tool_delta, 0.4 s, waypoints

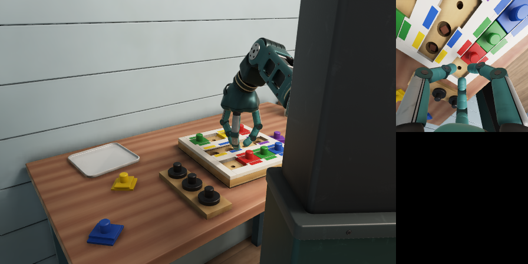R 107 323 731, 0 100 0, 66 0 -75, 25, tips 0 -21 152, 18 10 152, -18 10 152. Base. Camera 411, 0 37 93, 100 0 0

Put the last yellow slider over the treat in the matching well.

R390443510501500449519t500491500i507504500m492505500 B500500500
